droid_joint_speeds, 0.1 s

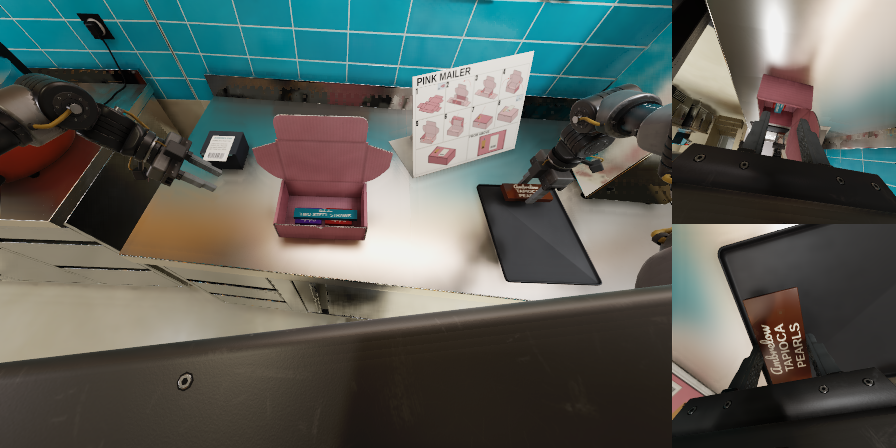R joints 86 53 -123 48 -60 21 9, 519 -645 47, 0 0 -100, -99 14 0, 57. L joints 82 48 -90 81 -62 36 31, 554 253 177, -10 -70 -70, 99 -14 0, 39. Torso joints 837. Base. Camera 118 -8 654, 50 -5 -87, -11 -99 0

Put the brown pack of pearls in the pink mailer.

[0.21, 0.18, 0.20, 0.69, -0.22, -0.39, 0.34, 0.57, 0.00, -0.04, -0.02, -0.06, -0.01, 0.02, -0.02, 0.65, 0.000, 0.000, 0.000, 0.00]
